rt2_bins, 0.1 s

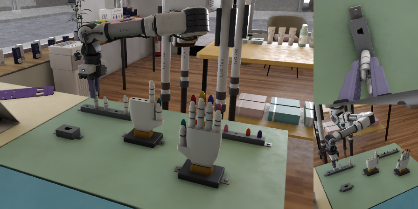R 672 -171 77, 0 0 -100, -100 -7 0, 15. Base. Camera 1477 521 459, -82 -44 -38, -47 88 -1

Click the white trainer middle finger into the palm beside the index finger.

0 128 128 133 128 128 128 255 128 128 128
